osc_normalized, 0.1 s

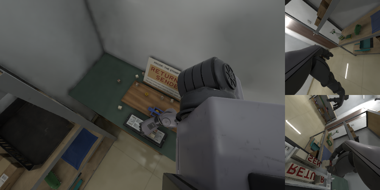R 185 -204 893, 48 -16 -86, 60 78 19, 5, tips 15 32 124, 22 60 125, 5 44 63, -12 42 56, -28 39 51. L 276 281 932, -1 34 -94, -92 -37 -12, 96, tips 15 12 123, 26 -105 124, 5 -106 125, -16 -106 122, -40 -102 103. Base. Head -83 66. Camera 167 -59 1751, 5 -40 -91, -99 -12 0

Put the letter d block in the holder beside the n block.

[0.002, -0.008, -0.018, -0.028, -0.004, -0.015, 1.00, 0.000, 0.000, 0.000, 0.000, 0.000, 0.000, 0.000, 0.000, 0.000, 0.000, 0.000, 0.000, 0.000, 0.000, 0.000, 0.000, 0.000, 0.000, 0.000, 0.000, 0.000, -1.00, 0.000, 0.000, 0.000, 0.000, 0.000, 0.000, 0.000, 0.000, 0.000, 0.000, 0.000, 0.000, 0.000, 0.000, 0.000, 0.000, 0.000, 0.000, 0.000, 0.000]
